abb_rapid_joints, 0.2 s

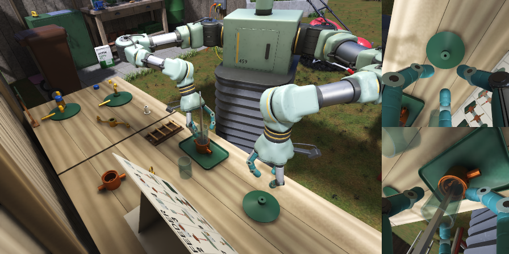R joints 90 49 -101 136 -130 70 69, 391 -113 113, 19 38 -91, -98 -1 -20, 68, tips 0 -43 147, 35 20 146, -38 21 146. L joints 97 32 -99 87 -116 104 56, 553 180 158, -1 1 -100, 82 58 -1, 39, tips 0 27 147, 23 -13 146, -24 -14 146. Torso joints 395. Base. Camera 1000 211 663, -68 -41 -61, -47 88 -7
T_ROB_R: MoveAbsJ [89.7,49.5,-101.3,136.3,-129.6,70.2,69.3], vmax, fine, tool0;
T_ROB_R: g_MoveTo 68.1;
T_ROB_R: Set_thumb [0.0,-42.6,146.5];
T_ROB_R: Set_index [35.0,20.3,146.0];
T_ROB_R: Set_middle [-37.7,21.0,146.4];
T_ROB_L: MoveAbsJ [97.4,31.9,-99.0,86.7,-116.0,104.2,56.4], vmax, fine, tool0;
T_ROB_L: g_MoveTo 38.7;
T_ROB_L: Set_thumb [0.0,27.5,146.5];
T_ROB_L: Set_index [23.5,-13.4,146.3];
T_ROB_L: Set_middle [-23.6,-14.1,146.2];
Set_torso [394.5];
Set_base [0.0,0.0,0.0];

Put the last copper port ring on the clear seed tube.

T_ROB_R: g_MoveTo 70.1;
T_ROB_R: Set_thumb [0.0,-43.0,146.5];
T_ROB_R: Set_index [36.8,21.7,147.0];
T_ROB_R: Set_middle [-37.4,21.5,146.4];
T_ROB_L: g_MoveTo 38.9;
T_ROB_L: Set_thumb [0.0,27.1,146.2];
T_ROB_L: Set_index [23.8,-13.7,146.4];
T_ROB_L: Set_middle [-23.9,-14.3,146.3];
Set_base [-0.1,-0.1,0.0];
